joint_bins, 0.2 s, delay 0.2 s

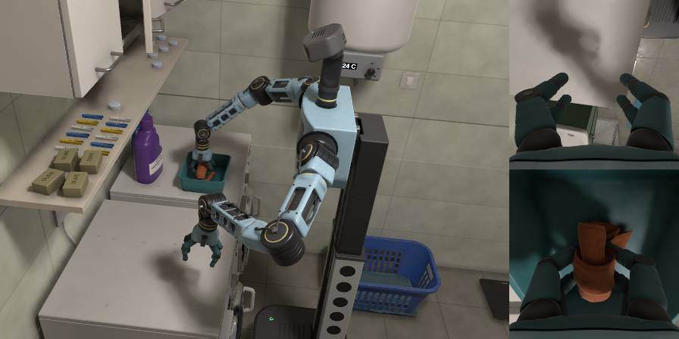R joints 68 43 -109 59 -87 53 19, 513 -355 883, 0 0 -100, -100 1 0, 19, tips 19 -17 131, 19 19 131, -19 19 131, -19 -19 132. L joints 36 70 -61 122 55 -73 52, 401 278 1001, 17 0 -98, -98 -1 -17, 70, tips 18 43 131, 19 -43 131, -19 -43 131, -19 44 131. Torso joints 886. Base. Camera 187 1386 2106, 5 -83 -56, -99 -9 6

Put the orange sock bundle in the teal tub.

134 135 125 141 125 130 134 145 128 115 128 128 141 128 128 141 128 128 115 128 128 128 128 128 128 128 128 160 128 128 128 128 128 128 128 128 128 128 128 128 128 128 128 128
